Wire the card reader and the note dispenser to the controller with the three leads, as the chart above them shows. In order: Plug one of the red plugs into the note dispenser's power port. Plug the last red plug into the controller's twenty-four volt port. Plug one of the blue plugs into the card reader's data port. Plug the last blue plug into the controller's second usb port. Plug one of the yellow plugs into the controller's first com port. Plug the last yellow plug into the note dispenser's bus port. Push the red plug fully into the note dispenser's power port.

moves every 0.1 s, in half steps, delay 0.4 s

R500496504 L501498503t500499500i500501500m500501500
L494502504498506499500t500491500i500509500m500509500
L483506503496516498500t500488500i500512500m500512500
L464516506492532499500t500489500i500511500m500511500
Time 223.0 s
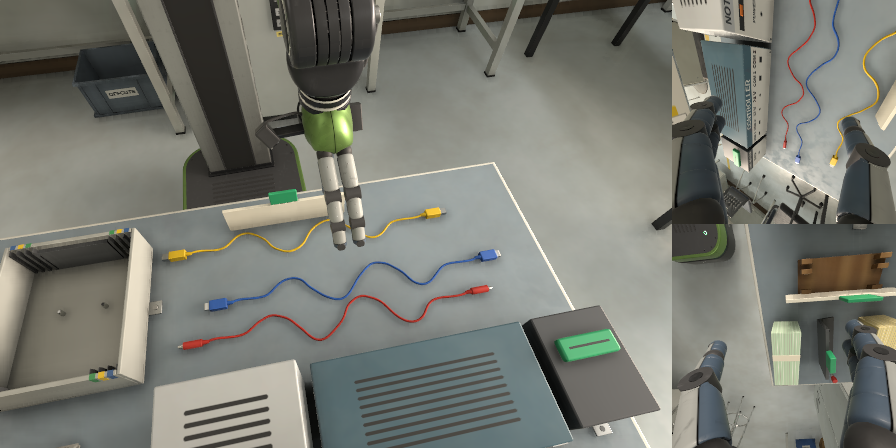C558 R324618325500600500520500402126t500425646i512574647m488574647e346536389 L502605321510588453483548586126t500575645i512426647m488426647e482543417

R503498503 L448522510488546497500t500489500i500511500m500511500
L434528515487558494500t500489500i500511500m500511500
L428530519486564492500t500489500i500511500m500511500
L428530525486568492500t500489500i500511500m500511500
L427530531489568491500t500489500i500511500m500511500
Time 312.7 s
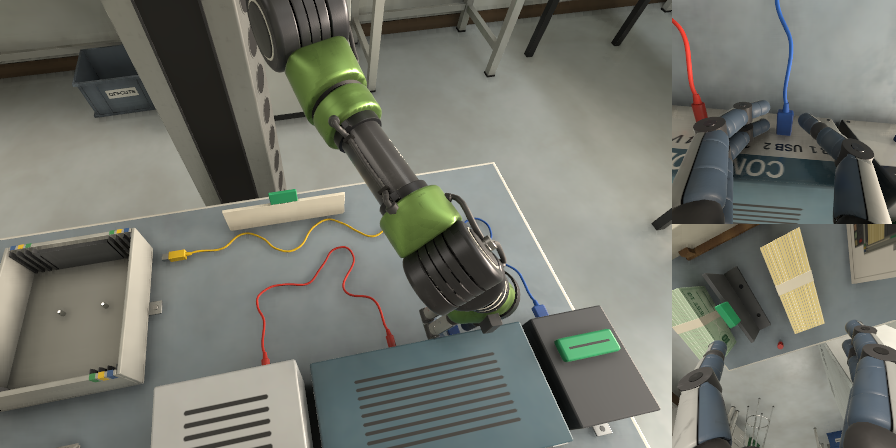C558 R298618275500600500491500400126t500425646i512574647m488574647e336536330 L546644292497600499599503516031t500525646i512476647m488477647e490565364

L509488572502434500500
L510494580502430500500
L509496588502430500500
L508498596502430498500
L507500602504430501500
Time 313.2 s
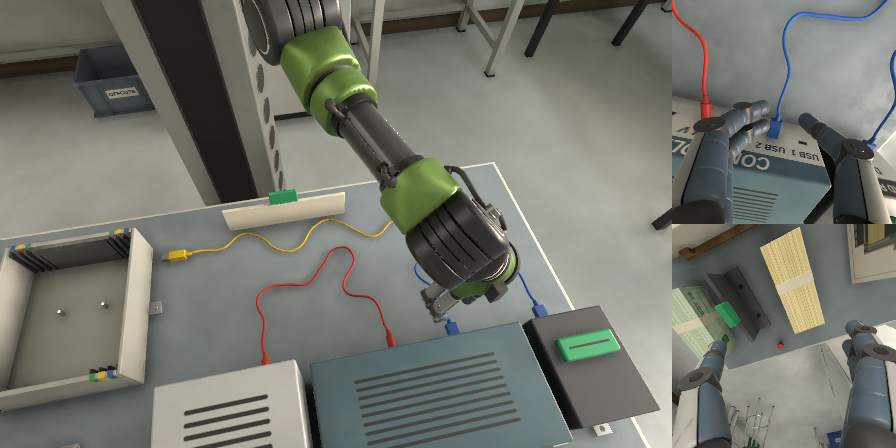C558 R298618276500600500491500400126t500425646i512574647m488574647e336536330 L546638303498600498590503543031t500525646i512476647m488477647e488566370

L507500604504428501500
L507498606504428501500
L507500604502428500500
L507502604502430500500
L506512596502430500500
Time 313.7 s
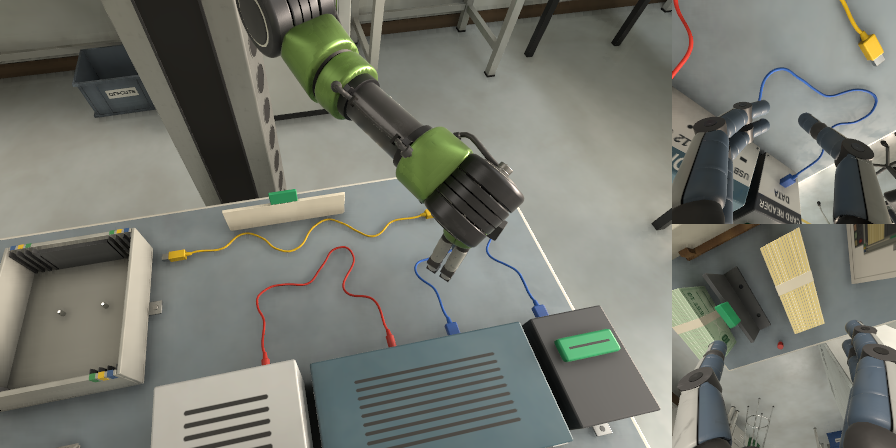C558 R298618275500600500491500400126t500425646i512574647m488574647e336536330 L548638321499600498560502580031t500525646i512476647m488477647e486567375

L505528587504432501500
L505538569504442501500
L504538551502454500500
L502528531502470500500
hold
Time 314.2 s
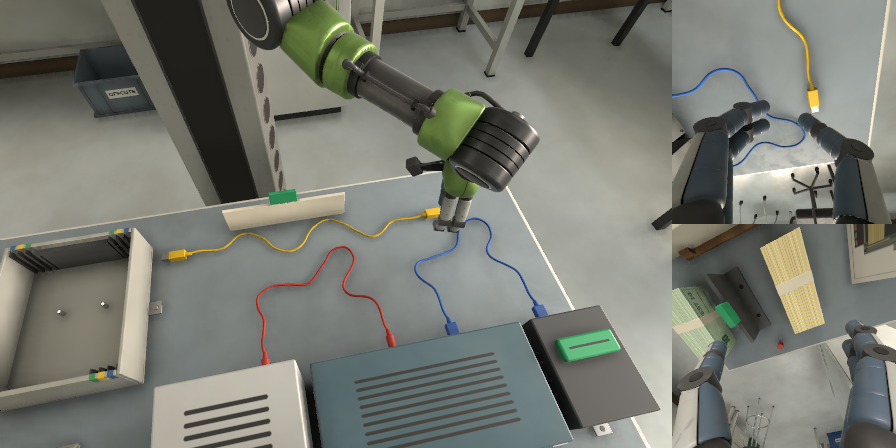C558 R298618276500600500491500400126t500425646i512574647m488574647e336536330 L549639345500600499504501600031t500525646i512476647m488477647e482567381

L501504506
hold
hold
hold
hold
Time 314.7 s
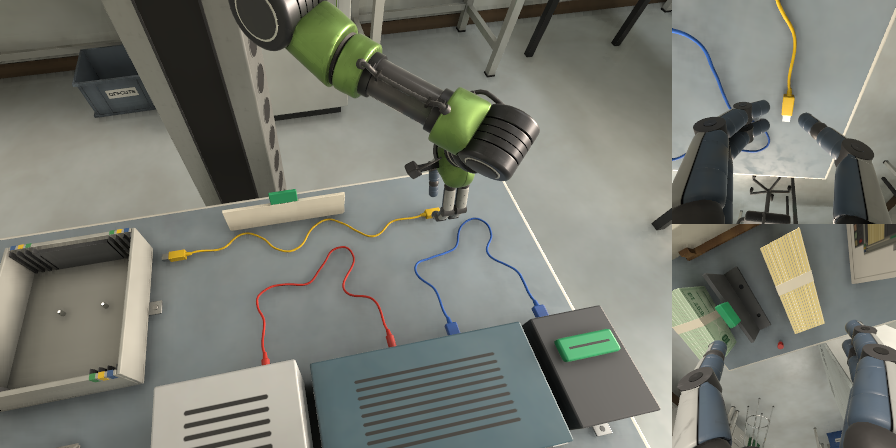C558 R298618275500600500491500400126t500425646i512574647m488574647e336536330 L550645351500600500482500598031t500525646i512476647m488477647e483567380

hold
L499512506t500497499i500503499m500502499
L497524508t500491497i500507498m500507498
L495540509t500496499i500503499m500503499
L495546509498500500500t500491497i500507498m500507498
L497544508t500500501i500500501m500500501
L498536504t500503501i500498501m500498501
Lt500505502
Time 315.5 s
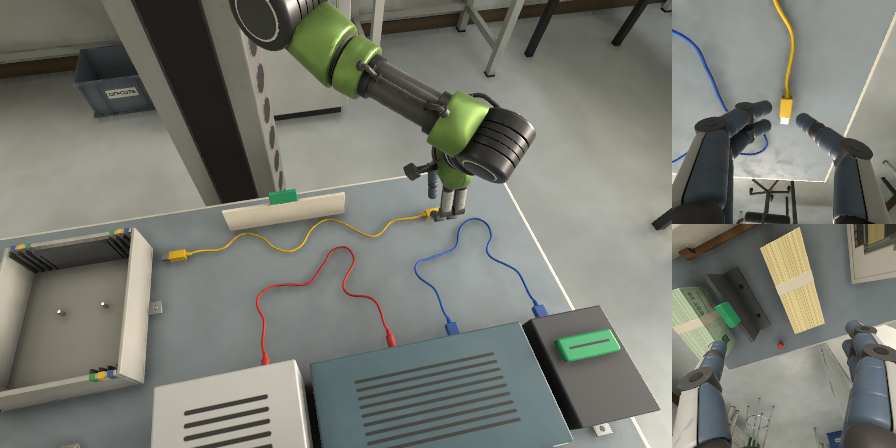C558 R298618275500600500491500400126t500425646i512574647m488574647e336536330 L549649352500600501482499598021t500519644i512481646m488481645e484567380

L500510502
hold
Lt500502501
hold
Lm500499501
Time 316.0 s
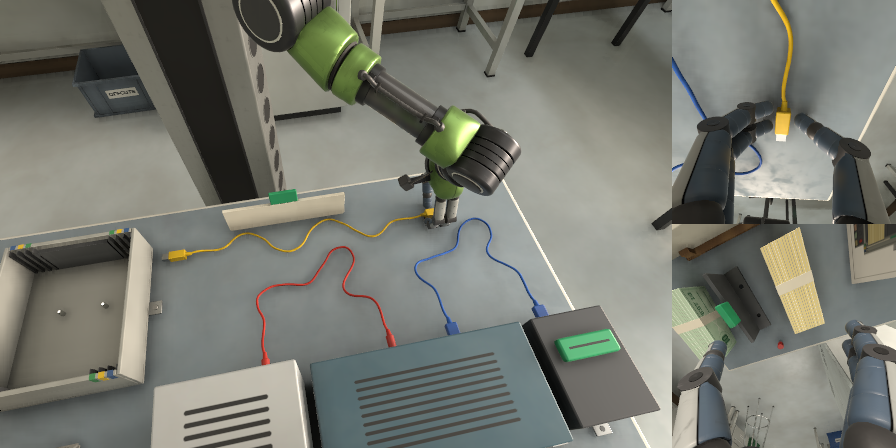C558 R298618275500600500491500400126t500425646i512574647m488574647e336536330 L549655353500600500482500598023t500520645i512480646m488481646e485567379

Lt500503501
hold
Lt500503501
Lt500503501
hold
Lt500498501i500504500m500504500
Lt500496500m500505500
Li500505500
Lt500495500i500505500m500505500
Lt500495500i500505500m500505500
Li500505500m500505500
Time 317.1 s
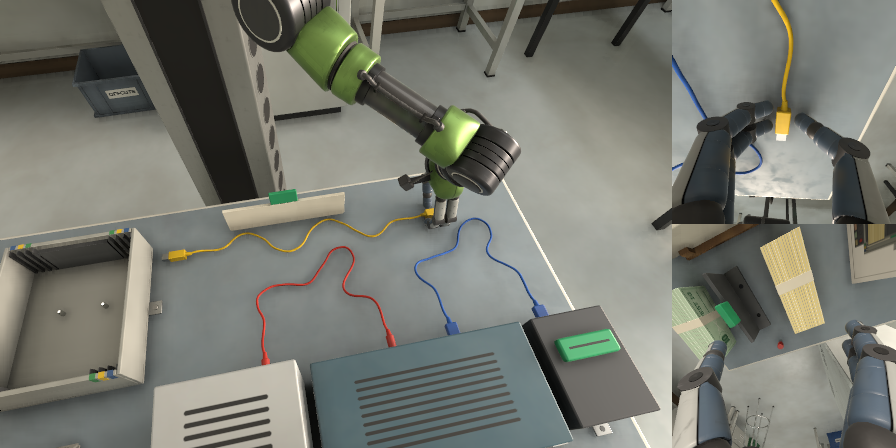C558 R298618275500600500491500400126t500425646i512574647m488574647e336536330 L549655353500600500482500598022t500520645i512481646m488481647e485567379

Lt500499500i500501500m500501500
Lt500493497i500504498m500504498
L500500500500502500500t500487494i500508496m500509496
L500484498498510500500t500483493i500512495m500512495
L497460492498522500500t500485493
L489434472498540500500t500486494
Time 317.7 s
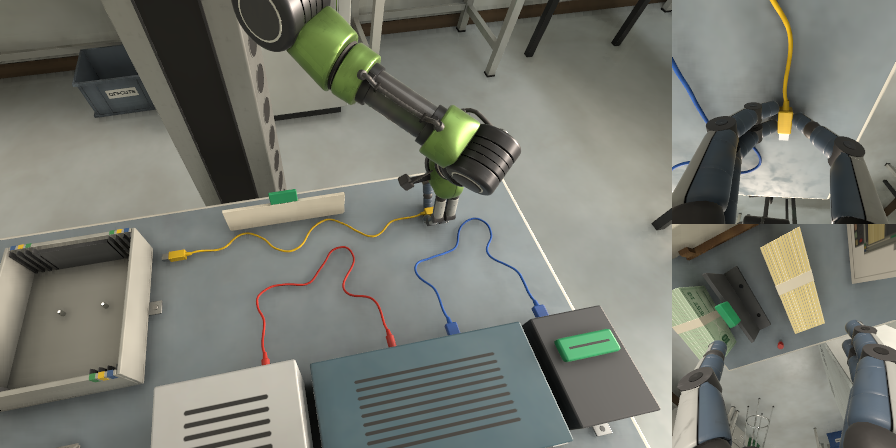C558 R298618275500600500491500400126t500425646i512574647m488574647e336536330 L549655353500600500482500598013t500517646i512486647m488487647e485567379

L478418449498554500500
L466422423498564502500m500512495
L458440404498568502500
L452464391498568502500
L446484384498568502500
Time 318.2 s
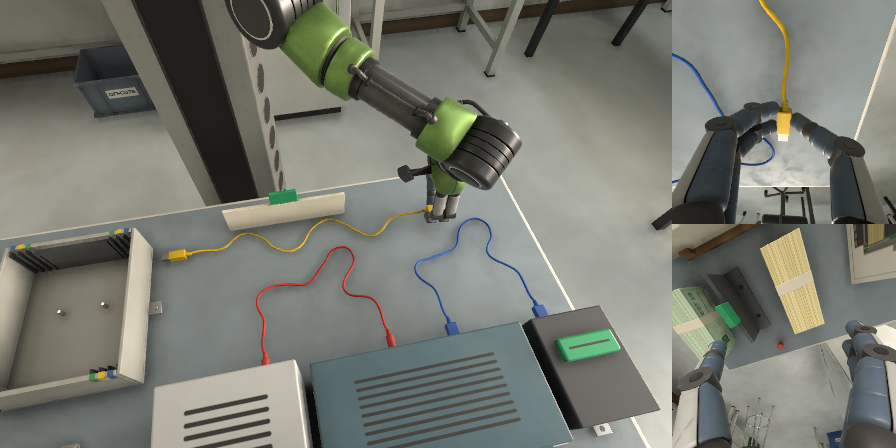C558 R298617275500600500491500400126t500425646i512574647m488574647e336536330 L547646348500600499503501600011t500514644i512486646m488487646e480568382

L434496387498568502500
L421500395498570502500
L405500407498570502500
L396502416496568501500
L393510424496568503500
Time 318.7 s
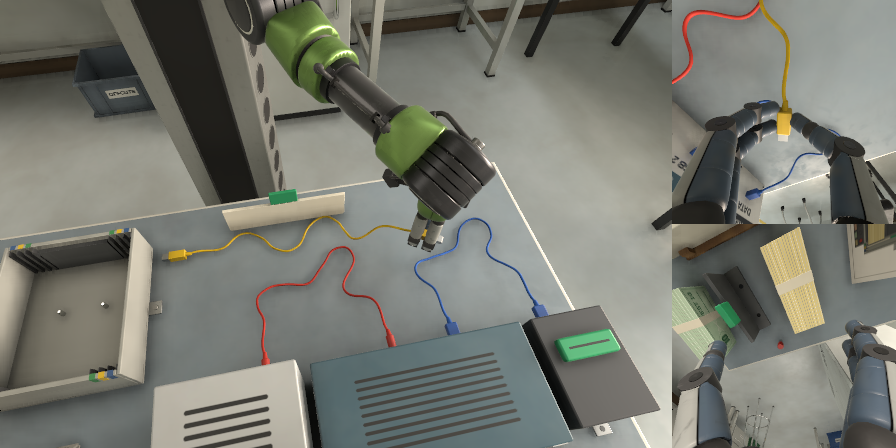C558 R298618275500600500491500400126t500425646i512574647m488574647e336536330 L536638325499600499552501586011t500514644i512486646m488487646e481567382

L399520426498566504500
L425528424498562504500
L453532423498556504500
L481528429498544504500
L497520443498534502500
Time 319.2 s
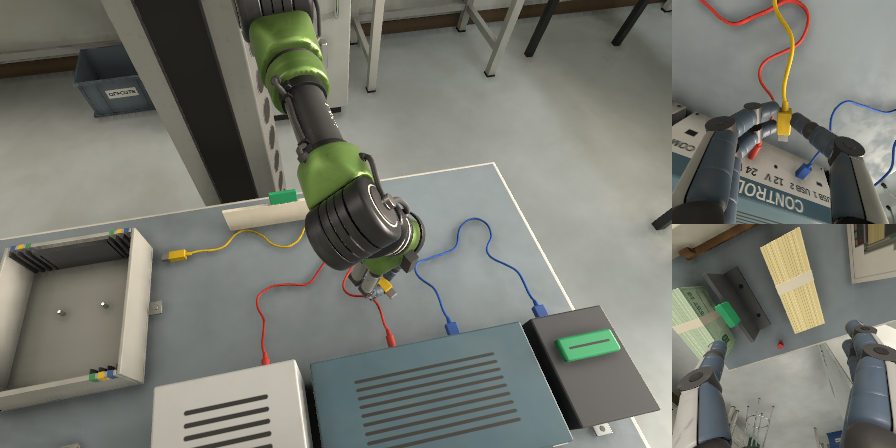C558 R298618275500600500491500400126t500425646i512574647m488574647e336536330 L516639308498600499585502553010t500514644i512486646m488487646e481567381

L502510466498520502500
hold
hold
hold
L502500502
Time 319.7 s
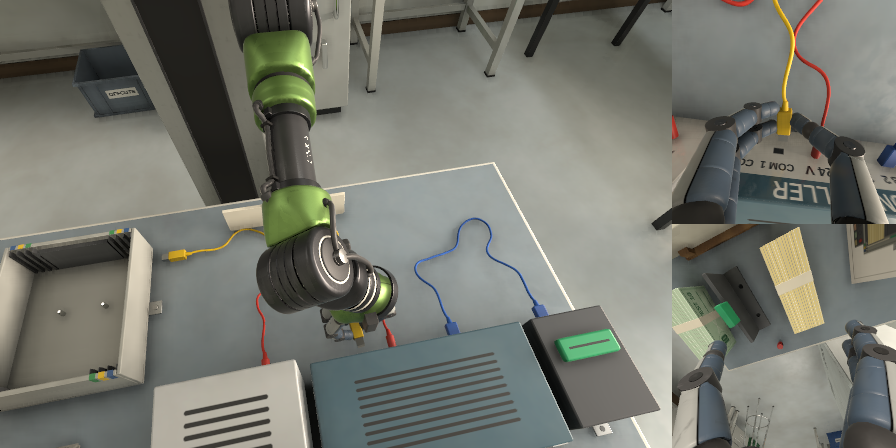C558 R298618275500600500491500400126t500425646i512574647m488574647e336536330 L508644292496600500598504519010t500514644i512486646m488487646e482567373

hold
hold
hold
hold
L502498496500504500500
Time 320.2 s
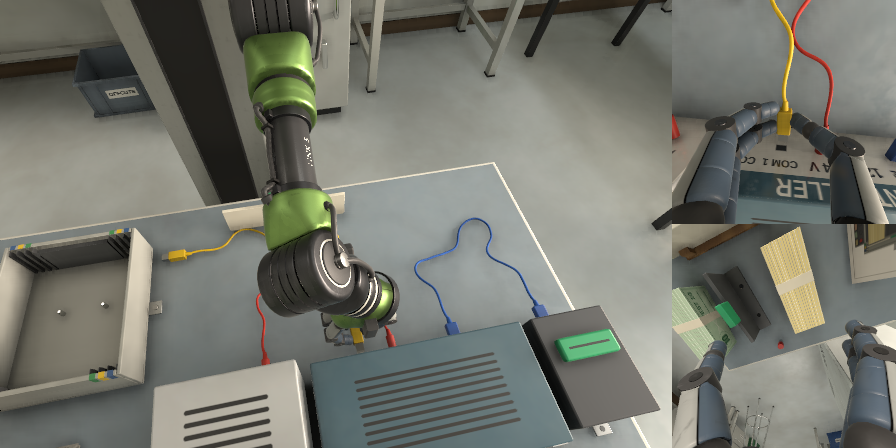C558 R298618276500600500491500400126t500425646i512574647m488574647e336536330 L508645291496600499598504517010t500514644i512486646m488487646e482567372

L503498492500506502500
L504498488500508502500
L504498486
L504498484t500487495i500513495m500513495
L504498484
L504500484
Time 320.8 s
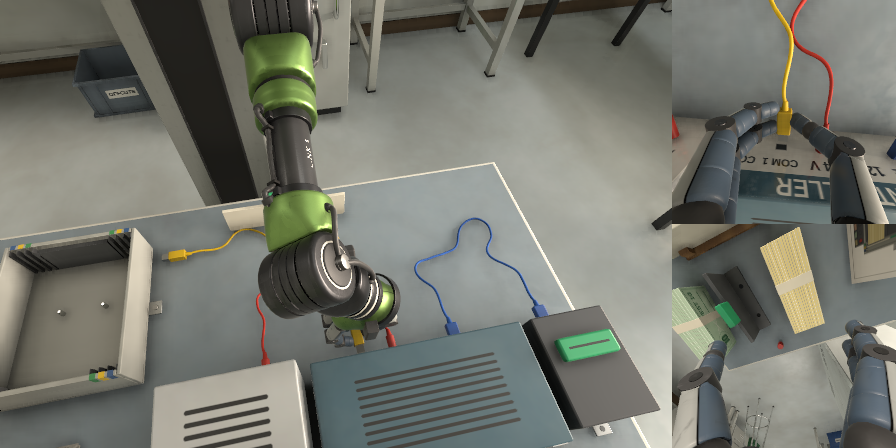C558 R298618275500600500491500400126t500425646i512574647m488574647e336536330 L509645290495600499599505515010t500514644i512486646m488487646e482567371

L504500484
L504498482
L504498482
L505498480
L505498478
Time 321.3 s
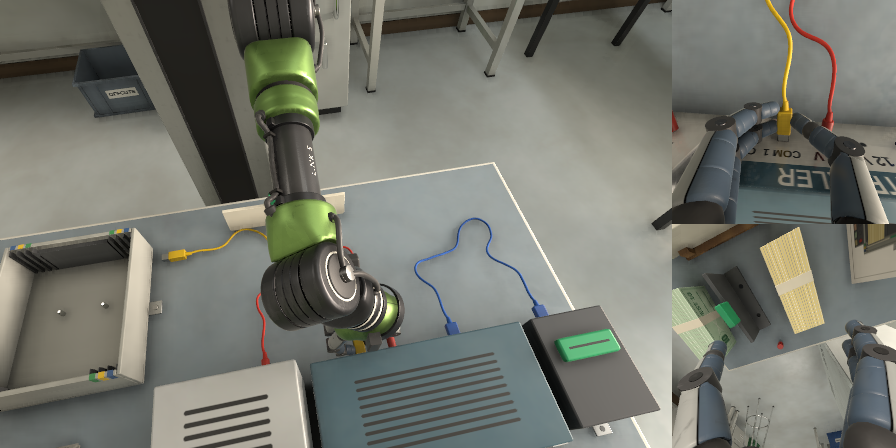C558 R298618275500600500491500400126t500425646i512574647m488574647e336536330 L509645287495600500599505513011t500515644i512487646m488487646e483566367

hold
hold
hold
hold
hold
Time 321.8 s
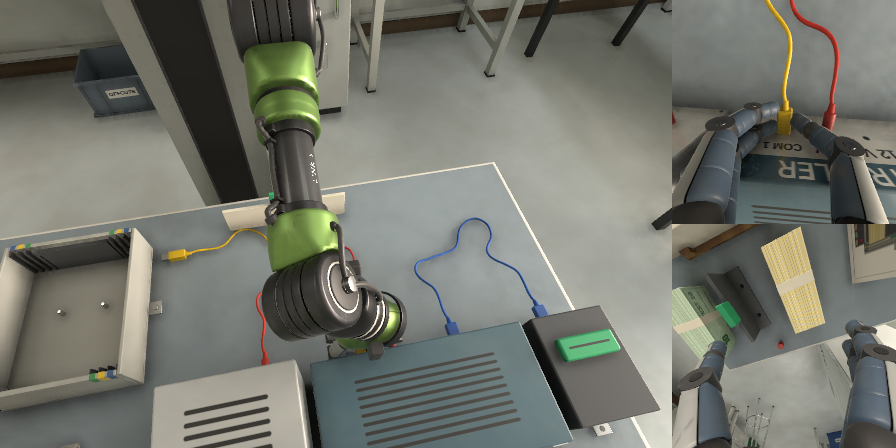C558 R298618276500600500491500400126t500425646i512574647m488574647e336536330 L510645285495600500599505513011t500515644i512487646m488487646e483566365

L503498492
L502498498
L502498502
L501498506
hold
hold
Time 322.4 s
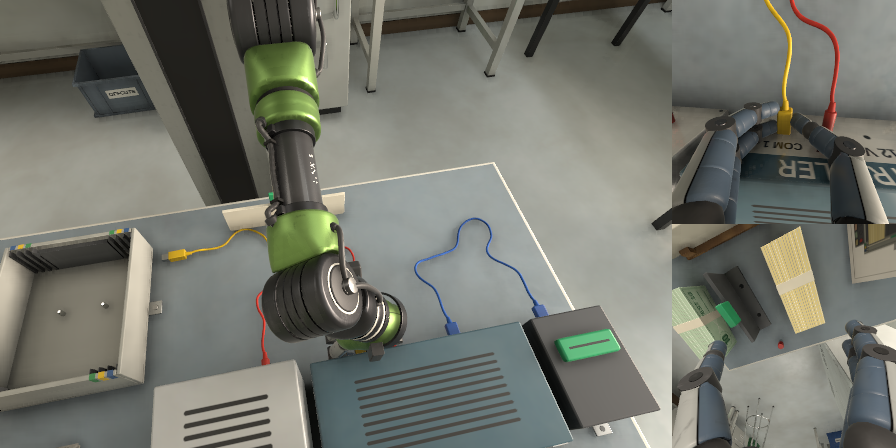C558 R298618276500600500491500400126t500425646i512574647m488574647e336536330 L510645285495600500599505513011t500515644i512487646m488487646e483566365

hold
hold
hold
Lt500494498i500507498m500507498
Lt500501500i500501500m500501500
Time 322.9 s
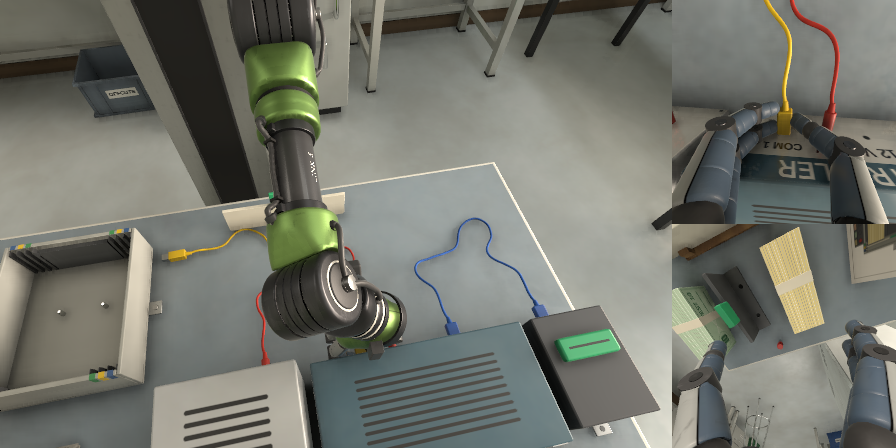C558 R298618275500600500491500400126t500425646i512574647m488574647e336536330 L510645285495600499599505513011t500515644i512487646m488487646e483566366

Lt500502500i500499500m500499500
L501500504t500503500i500497500m500497500
Lt500503500i500496500m500496500
Lt500506500i500493500m500492500
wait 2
Lt500502501
Li500499500
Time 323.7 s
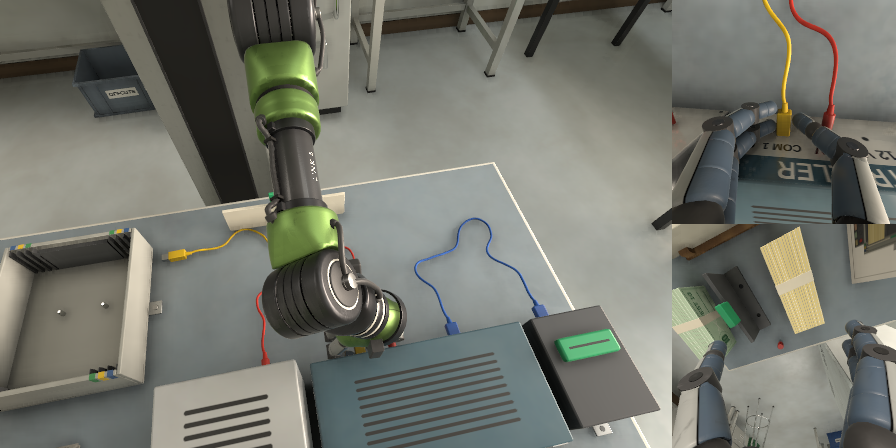C558 R298618275500600500491500400126t500425646i512574647m488574647e336536330 L510645285495600499599505513018t500519645i512483647m488484647e483566366

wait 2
L499490508500502500500
L496474516
L480464530500514500500
L456464547500532500500
L428474561500550498500
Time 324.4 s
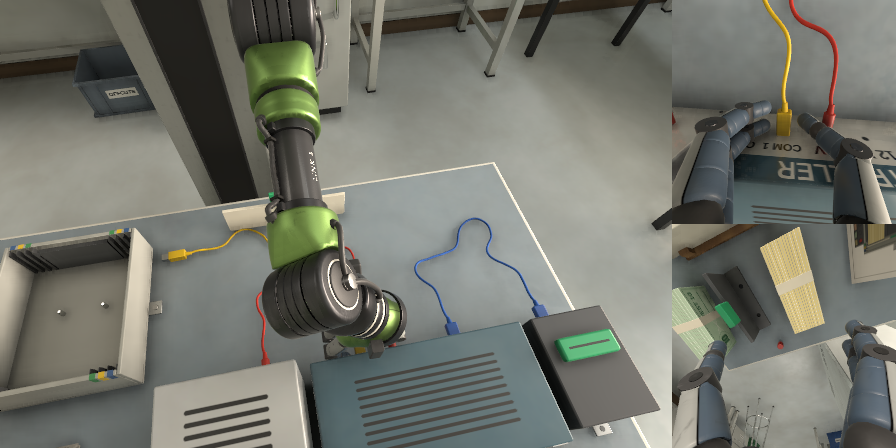C558 R298618275500600500491500400126t500425646i512574647m488574647e336536330 L510644285495600499599505513029t500524646i512478647m488478647e483566366

L409484567500560498500
L397492567500564498500
L391496565500562500500
L387500562498560500500
L385500562498558500500
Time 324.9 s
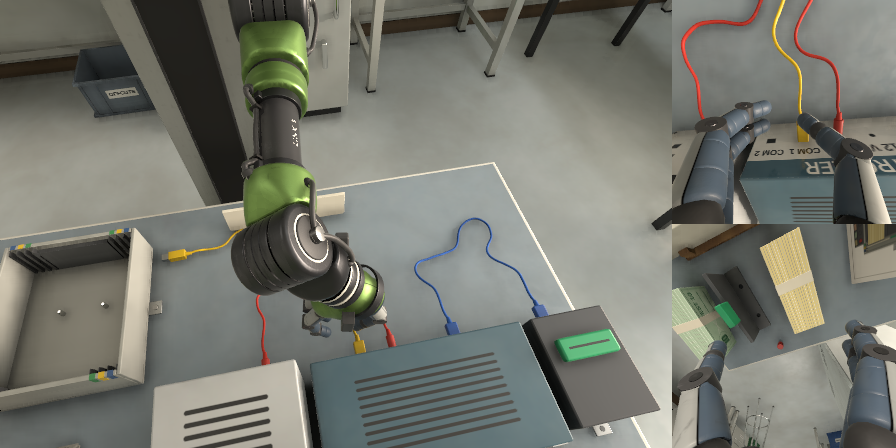C558 R298618275500600500491500400126t500425646i512574647m488574647e336536330 L501638294496600501600504493029t500524646i512478647m488478647e481567378

L385500562498556500500
L385500562500556500500
L385502562500556502500
L383502562500556502500
L383502564500556502500
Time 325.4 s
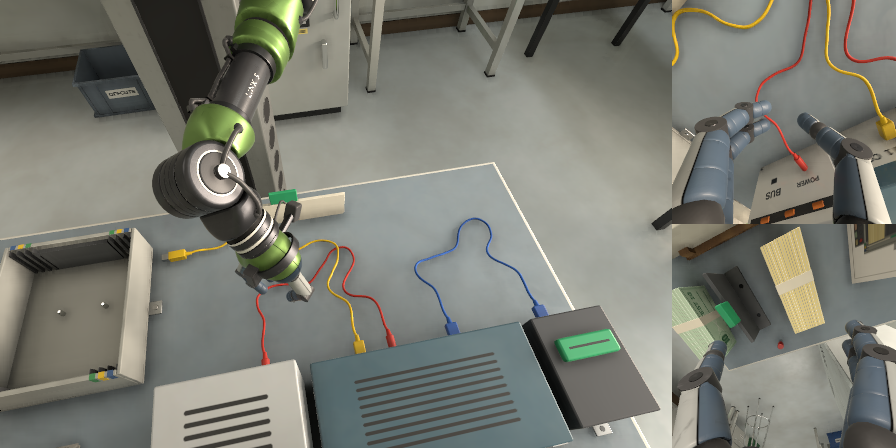C558 R298618275500600500491500400126t500425646i512574647m488574647e336536330 L474637309499600501584502445029t500524646i512478647m488478647e486566399

L383502564500558502500
L387510560500558502500
L394524557500556502500
L413536547500550502500
L437542534500538502500
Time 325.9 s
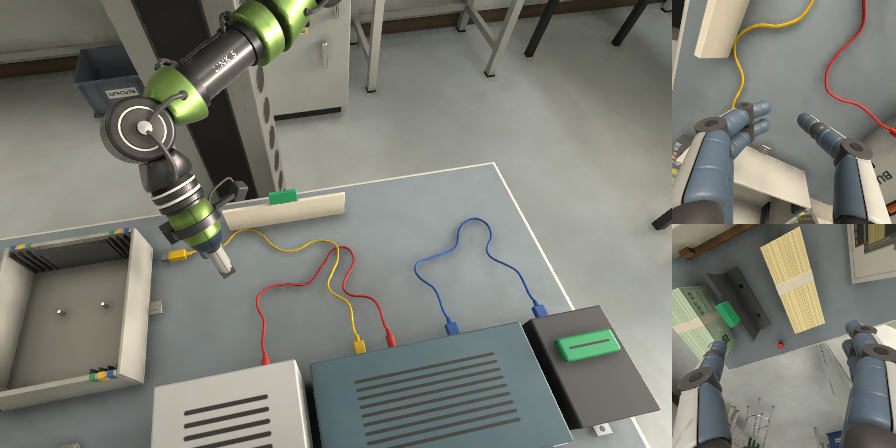C558 R298618276500600500491500400126t500425646i512574647m488574647e336536330 L451638321501600501557500418029t500524646i512478647m488478647e494565400

L463534521500524502500
L483520510500512502500
hold
hold
hold
